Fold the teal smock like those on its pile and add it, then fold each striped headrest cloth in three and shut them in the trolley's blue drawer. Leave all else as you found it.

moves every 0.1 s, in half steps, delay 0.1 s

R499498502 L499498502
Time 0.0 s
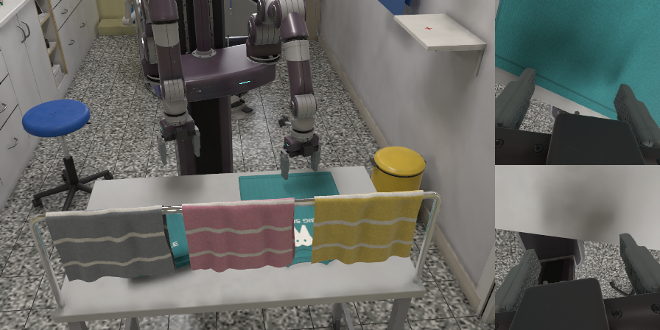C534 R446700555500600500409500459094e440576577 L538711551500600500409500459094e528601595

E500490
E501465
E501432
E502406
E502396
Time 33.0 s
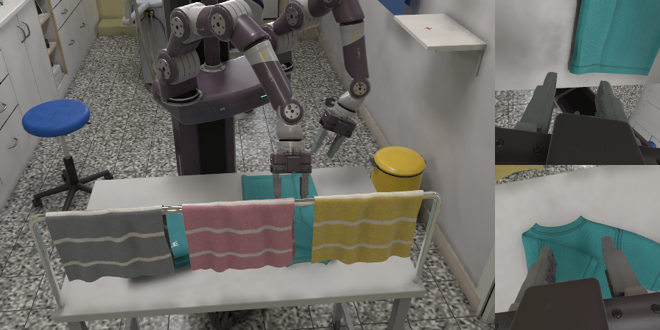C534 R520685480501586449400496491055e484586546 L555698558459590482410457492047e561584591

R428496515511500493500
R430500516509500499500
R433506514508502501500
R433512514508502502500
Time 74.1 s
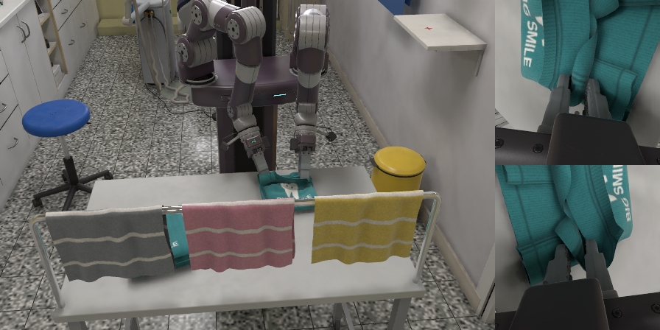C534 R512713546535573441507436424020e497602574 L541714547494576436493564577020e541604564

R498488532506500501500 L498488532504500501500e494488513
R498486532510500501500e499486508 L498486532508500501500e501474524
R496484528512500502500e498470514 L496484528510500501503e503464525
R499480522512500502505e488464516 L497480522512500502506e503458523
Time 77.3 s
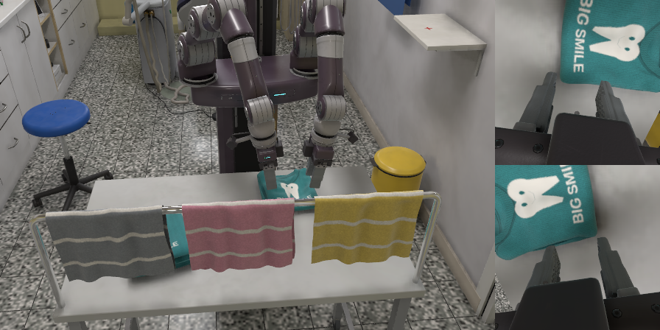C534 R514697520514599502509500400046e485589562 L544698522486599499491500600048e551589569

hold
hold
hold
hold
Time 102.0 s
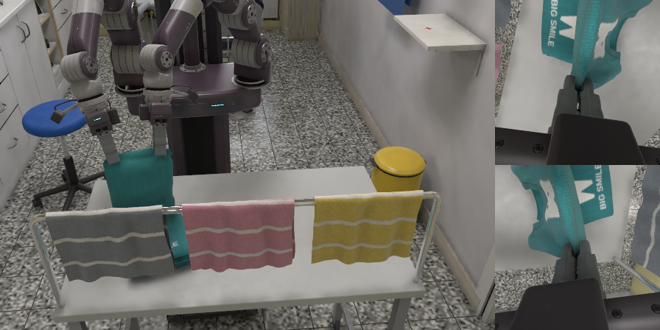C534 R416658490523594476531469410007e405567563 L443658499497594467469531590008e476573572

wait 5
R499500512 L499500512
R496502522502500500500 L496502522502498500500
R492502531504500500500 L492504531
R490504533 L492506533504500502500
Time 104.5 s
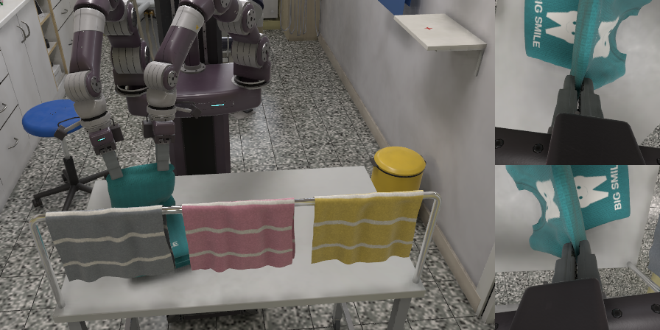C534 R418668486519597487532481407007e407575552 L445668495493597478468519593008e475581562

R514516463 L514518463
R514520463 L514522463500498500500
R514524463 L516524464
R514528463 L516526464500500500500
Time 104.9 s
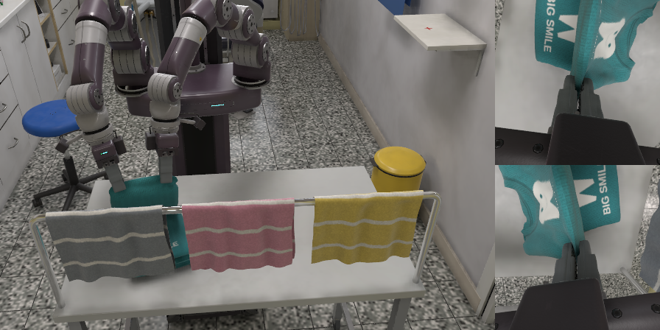C534 R421673478519597488532483407006e408582544 L447673487493598479468517593008e476588556

R514530463 L514530463
R514534463 L514534463
R514538465 L514538467
R512540467 L514540467496500500500
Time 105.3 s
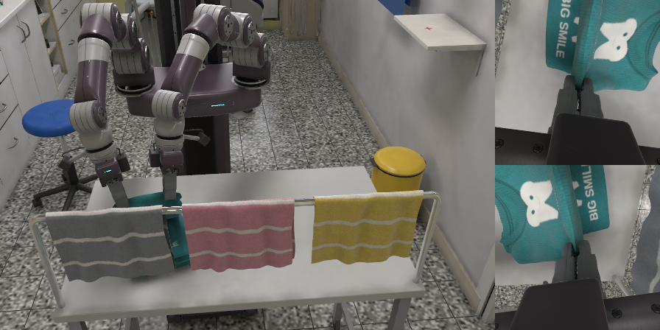C534 R424681468519597488532483407007e410592537 L451681478493598480468517593008e476597549

R512540469496500500500 L514542469
R511540471 L513542471496500500500
R511538475496500500500 L511540475
R511536477496500500500 L511536477496498500500
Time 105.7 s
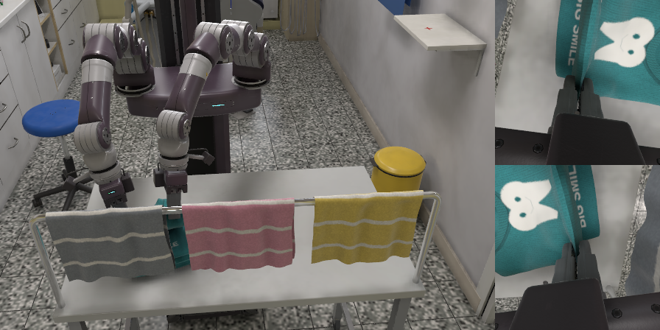C534 R426690462519597487532481407007e411602531 L453690471493597478468519593008e477606544

R508532481496500500500 L508532481
R506530485496500500500 L508530485496500500500
R506524487 L507526489
R505522491 L505522492
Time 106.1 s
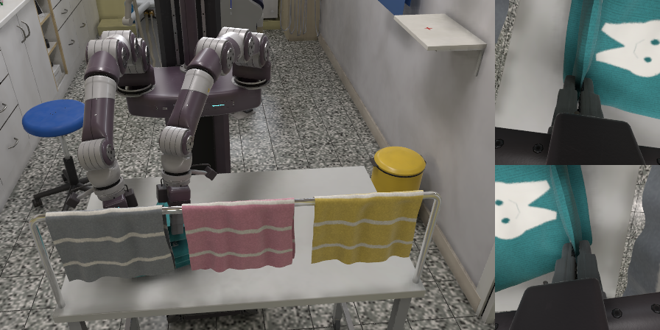C534 R427697458520597486532480407007e412609528 L454697467494597477468520593008e477614541

R503516494 L505516494
R502512496 L504514498
R502506498 L502506500
L502502502
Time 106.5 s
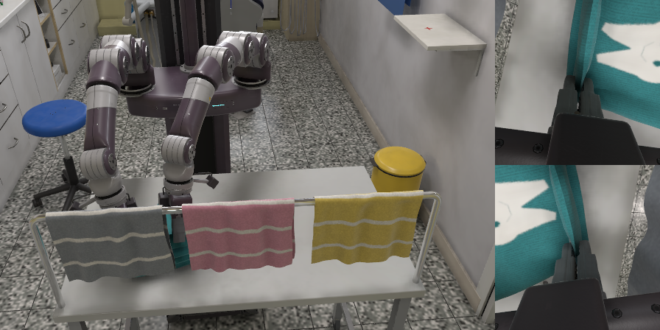C534 R428700456520597485532479407007e412613527 L455700466493597476468521593008e477617540

hold
hold
R500500500500500500503 L502502498500500500515
R502504496500500500513 L504504496500500500513
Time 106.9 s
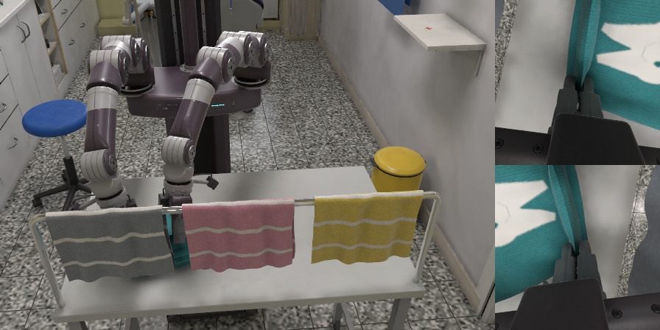C534 R428701456520597485532479407019e412613527 L455701465494597476468520593023e477618540

R505504494 L505504494
R505502492498500500512 L505504492500500500511
R505500491 L505502491
R505500491500500500500 L507500491498500500505
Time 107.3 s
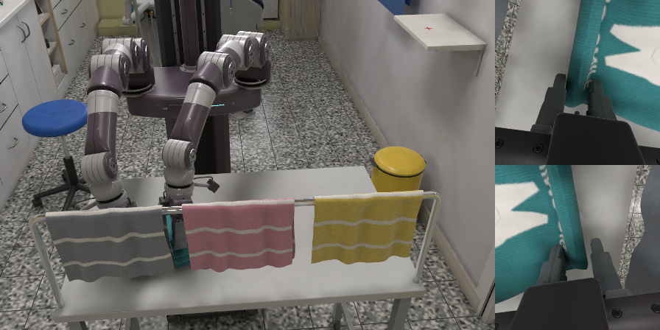C534 R429702454520597485532479408032e412616526 L456701463494597477468520593032e478621539

R505492491 L505494491
R505486492 L505488491
R505478494 L505480492500500500500
R504470498500500500504 L504470498500500500503
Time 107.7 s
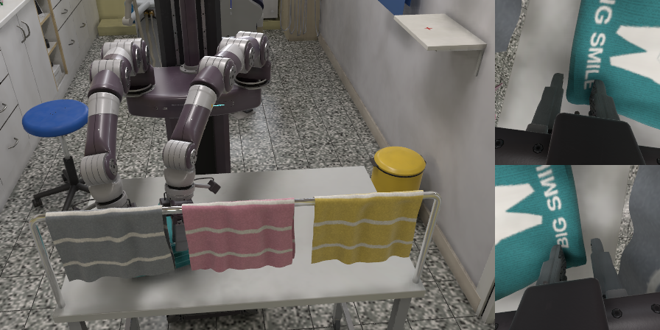C534 R430699452520597485532479407032e413618525 L456699461494597476468520593036e478623539

R501458506 L499458506
R499448512 L497448512
R496444520 L496444520
R493444523498500500500 L497444524
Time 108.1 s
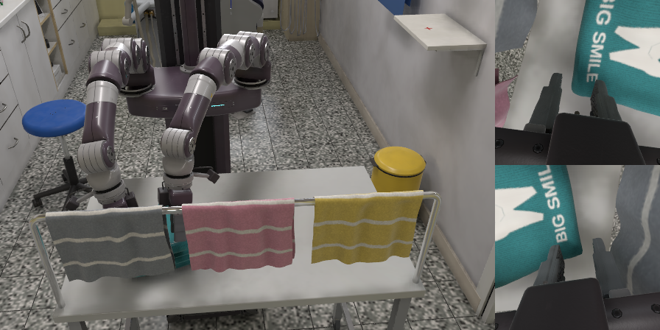C534 R429690454520597485532479407036e412610528 L456690463494597476468521593036e478614541

R487450527496502500500 L499450530498502500500
R481458530494504499503 L504458539494504499500
R472464535494504499500 L507464549492506497500
R463466540494506497500 L510464555492506497500
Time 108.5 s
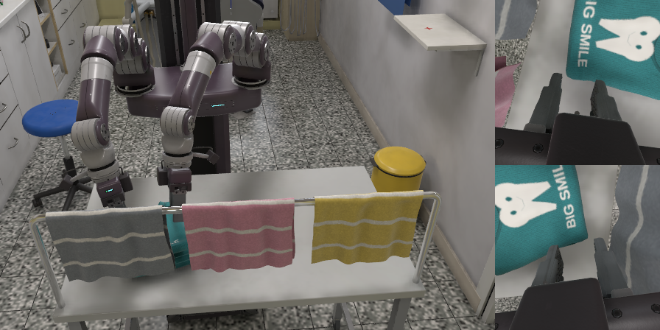C534 R424680460521596480529474408039e410596534 L456680472494596471472526592036e479598547

R455468543494506497500 L513466562494506497500
R451470543494506499500e474444533 L517468566494504499500e505466525
R451472543494504499500e486470515 L519472567494504497500e513436546
R451474543494504499500e474458535 L519474567492506497500e504458521
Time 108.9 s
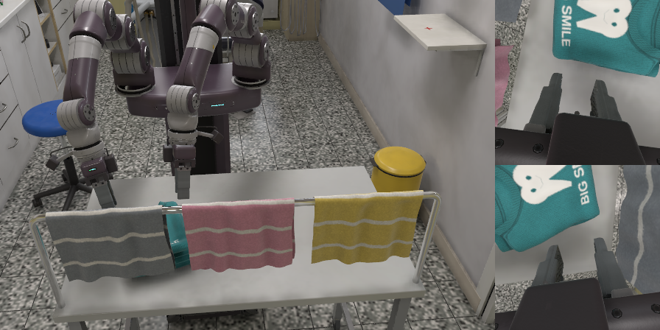C534 R414675468521594475525470408039e404584542 L459674483494594467475531592036e481584558

R451476539492506499500e486476519 L517478564494506497500e511446546
R454478537492506499500e478470534 L516478558494506499500
R462480532492506499500e481474530 L515480550494506499500
R473484525494506497500e485480523 L512484538494506497500
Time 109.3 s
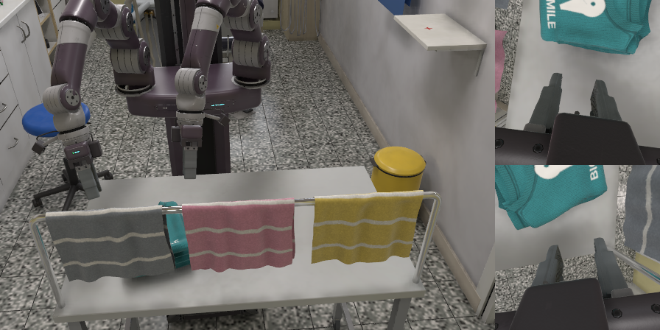C534 R404670475521592468521464409039e400577550 L462670495494592462479536591036e483573568

R487492513e493492511 L506492521
Re498498504
R500500502500500502500 L502500500500500500500
hold
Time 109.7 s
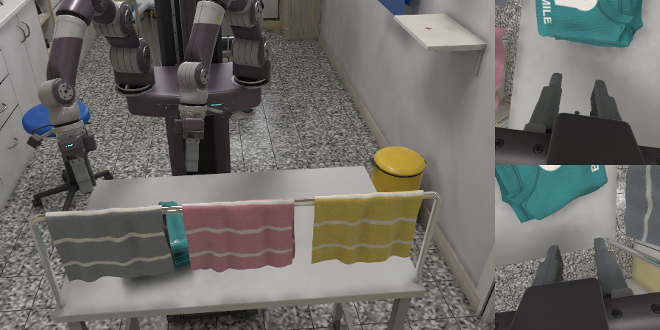C534 R402669476521592466519462409039e399575552 L462669498494592461481537591036e484572570

hold
hold
L501498492496496502500
L504498462487490509500
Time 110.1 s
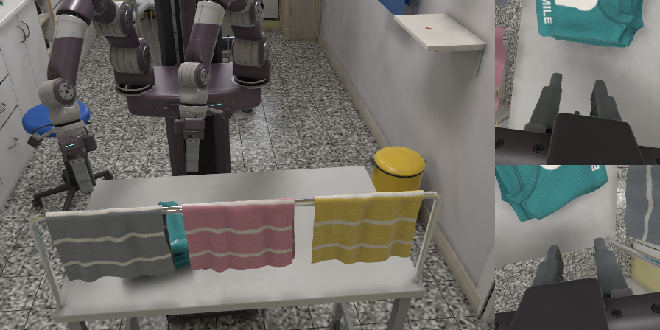C534 R402669477521592466519462409039e399575552 L462669496494591459479539589036e484572570

R502498500e500500498 L506498426476484515500e507528477
Re500498498 L508494396465480526500e512544469
Re500498498 L510490378458478537500e518554466
Re500498498 L512484377452478547500e524564464
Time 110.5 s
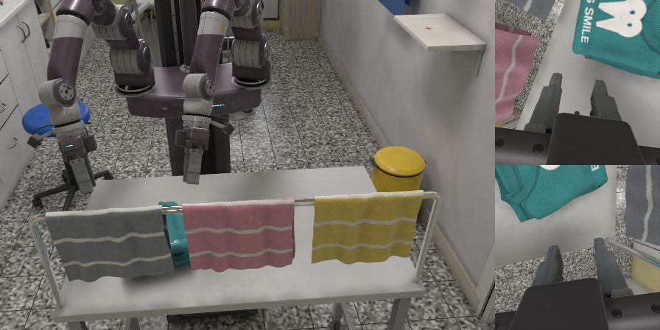C534 R402669476521592466519462409039e399575552 L463669477486578439460551576036e486580564

Re500498498 L513478389454482555500e530574469
Re500498498 L507478416459492562500e535580478
Re501500494 L504478446467500563500e538578488
Re502500496 L503482474475506558500e535574496
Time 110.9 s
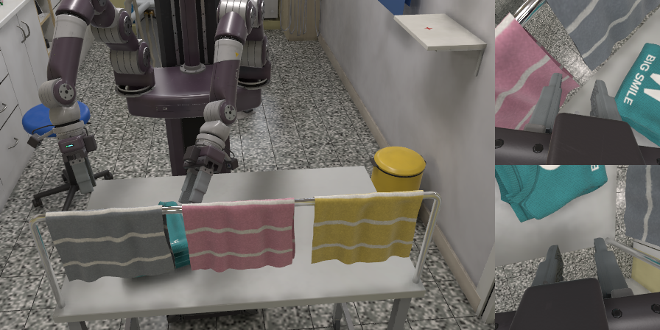C534 R403669476521592466519462409039e399574551 L465665456463544418431546556036e493595558

Re500502496 L502486496482510550500e530562501
Re500502498 L501492508490510539500e524548503
L499494510493508523500e514530500
L499496506497504510500e506516499
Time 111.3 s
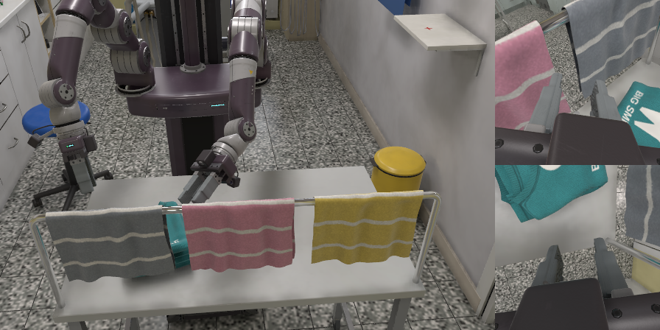C534 R403669476521592467519463409039e399574551 L465663457449528418425533558036e497605559

L500498504
hold
hold
L502498502
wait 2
R494500499498504502500
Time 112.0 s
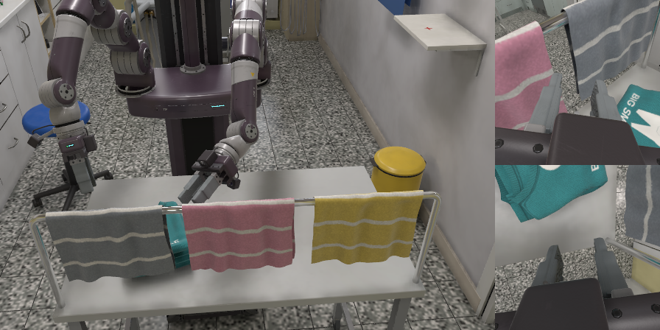C534 R403669476521592466519462409039e399575552 L465663457449528418425533558036e498606559

R483504492497510506500
R470506481495518509500
R457508469489524511500
R446508460483532512500
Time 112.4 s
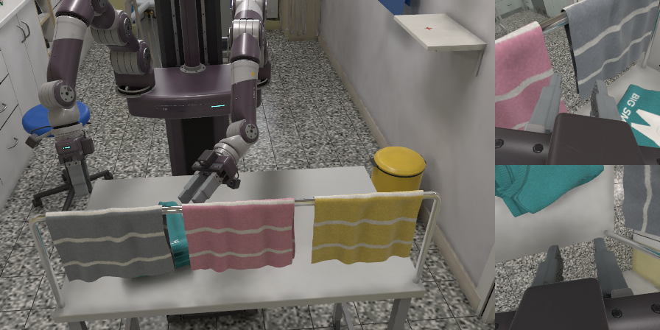C534 R396671472512591460510459409039e398576550 L465663457449528418425533558036e498606559

R439502449476538513500
R440494439469540511500
R446484429459538505500
R456474423450536498500
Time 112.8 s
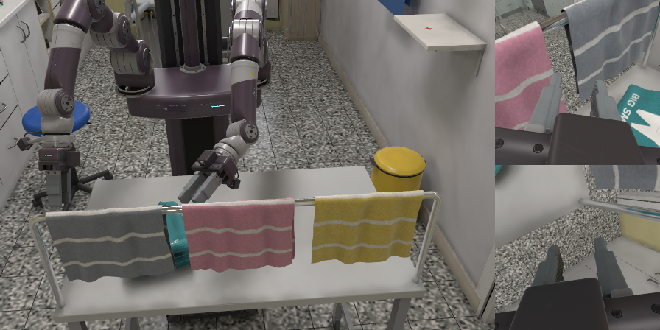C534 R385671461495583444492444417039e397580547 L465663457449528418425533558036e498606559

R475464419443530490500
R499454421438520477500
R530448429436506461500
R555446442439494449500
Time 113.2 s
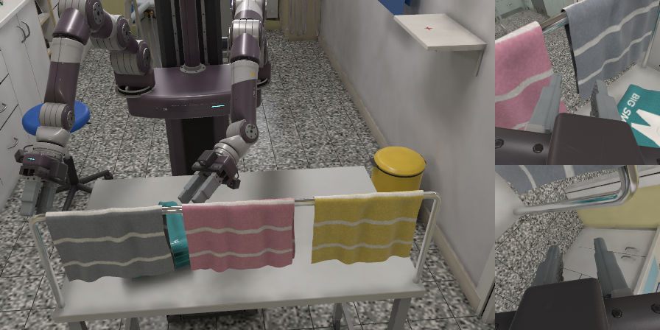C534 R382663443490556417470419449039e396585542 L465663457449528418425533558036e498606559

R573450460448480440500
R581456481459470435500
R574464504473460433500
R551478526489454438500
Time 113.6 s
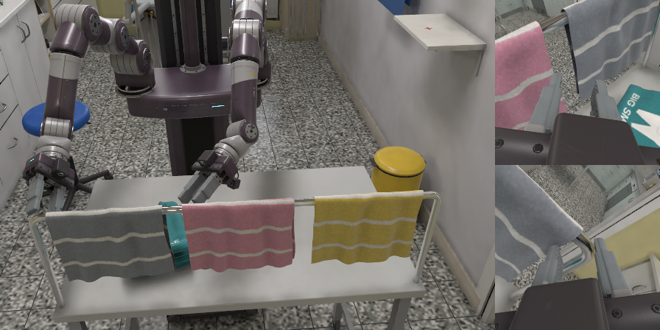C534 R397654436521523405440427469039e393591539 L465663457449528418425533558036e498606559

R518492540502454448500
R484508549512460461500
R458522552521468476500
R444528552524476487500
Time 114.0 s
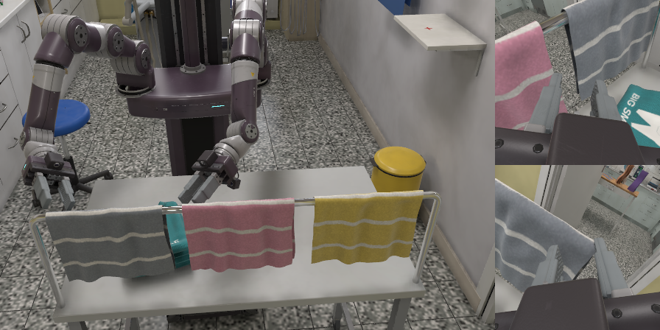C534 R398654444553514417431451447039e381596539 L465663457449528419425533558036e498605559

R442526550523482493500
R449526545521486494500
R460522536516490498500
R471514525512494499500
